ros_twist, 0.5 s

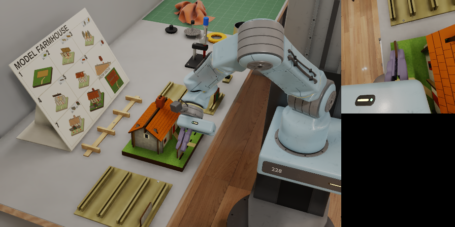R 344 -304 52, 79 -1 -61, -1 -100 0, 3. Base. Camera 1222 25 838, -75 -31 -58, -38 93 0

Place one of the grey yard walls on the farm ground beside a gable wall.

twist: {linear: {x: 0.001, y: 0.002, z: -0.008}, angular: {x: 0.00, y: 0.00, z: 0.00}}
gripper: {position: 0.000}
cmd_vel: {linear: {x: 0.000, y: 0.000}, angular: {z: 0.000}}
